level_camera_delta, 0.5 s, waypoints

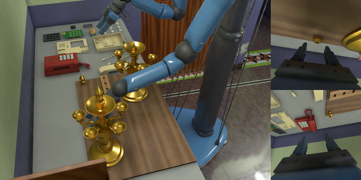R -187 688 1276, -63 76 -18, 27 0 -96, 59. L -203 897 794, -63 75 -17, 27 0 -96, 60. Base. Camera 955, 0 66 75, 100 0 0

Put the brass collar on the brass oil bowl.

R500500500500500500500 L499523500500500500460 B500500500
